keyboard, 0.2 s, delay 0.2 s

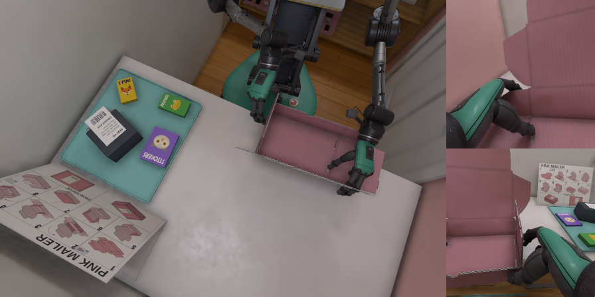R 147 834 370, 34 83 -44, -70 -9 -71, 71, tips 14 3 125, 23 89 126, 6 88 125, -10 41 65, -21 39 59. L 346 861 160, -52 76 -40, -8 42 90, 82, tips 16 0 126, 24 -97 125, 7 -97 125, -10 -40 66, -21 -39 60. Base. Camera 1696, -1 96 29, 100 1 0

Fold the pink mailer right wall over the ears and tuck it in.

R> x2 L> z14 thumb 0 -1 0
